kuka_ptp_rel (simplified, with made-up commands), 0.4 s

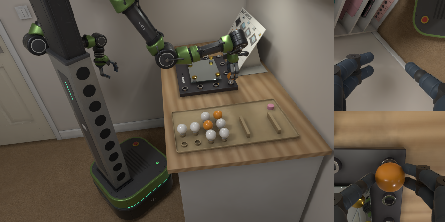R joints 33 19 79 40 -97 95, 541 -438 883, 0 0 -100, -54 -84 0, 38, tips 0 -28 145, 12 27 147, -12 27 146. L joints -1 -51 132 0 -97 1, 164 219 842, 39 0 -92, -92 0 -39, 46, tips 0 32 145, 12 -31 147, -12 -30 147. Torso joints 692. Base. Camera -439 -1171 1594, 46 65 -61, 75 -65 -12

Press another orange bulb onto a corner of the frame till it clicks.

R: PTP_REL {A1 -0.02, A2 -0.03, A3 -1.53, A4 -0.11, A5 1.20, A6 -0.99}
R: GRIP(20.3)
R: SET_thumb({thumb_x 0.0, thumb_y 19.6, thumb_z -8.1})
R: SET_index({index_x 0.0, index_y -15.9, index_z -5.4})
R: SET_middle({middle_x 0.0, middle_y -15.6, middle_z -4.7})
L: GRIP(45.7)
